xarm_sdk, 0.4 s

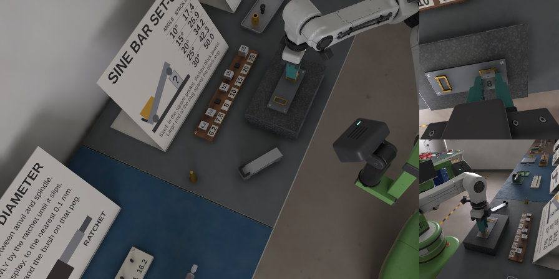R 773 -30 89, 0 0 -100, 17 -98 0, 23. Camera 455 697 1175, 32 -33 -89, -81 -58 -7
arm.set_servo_cartesian([773.3, -30.0, 89.2, -179.8, 0.2, 10.0])
arm.set_gripper_position(205)

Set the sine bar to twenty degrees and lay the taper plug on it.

arm.set_servo_cartesian([773.4, -29.9, 88.8, -179.8, 0.2, 10.0])
arm.set_gripper_position(316)
